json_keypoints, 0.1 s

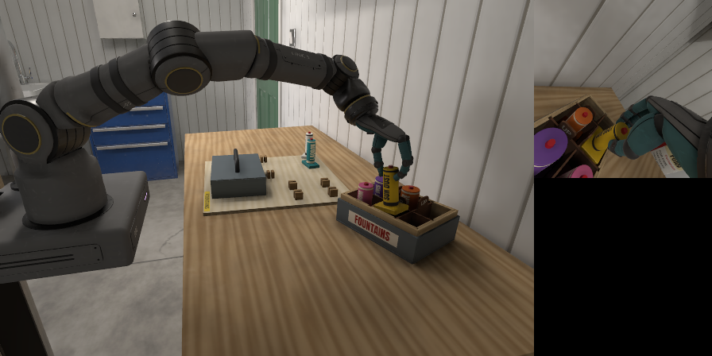R 662 -104 141, 8 -15 -99, 41 -90 17, 23, tips 12 21 104, 18 57 105, 3 56 106. Base. Camera 309 -610 370, 20 90 -39, 98 -22 -1
{"arm": {"points": [652.6, -85.5, 258.9, 653.1, -84.2, 137.0, 670.5, -122.8, 144.3], "thumb": [11.5, 21.0, 104.2], "index": [17.6, 56.6, 105.1], "middle": [3.3, 56.5, 105.6]}, "base": [0.0, 0.0, 0.000]}

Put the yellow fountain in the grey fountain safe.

{"arm": {"points": [653.5, -92.6, 249.1, 655.7, -93.0, 128.3, 667.3, -118.8, 131.9], "thumb": [12.1, 25.8, 103.2], "index": [17.4, 53.2, 104.3], "middle": [3.4, 54.4, 105.1]}, "base": [0.1, -0.1, 0.000]}
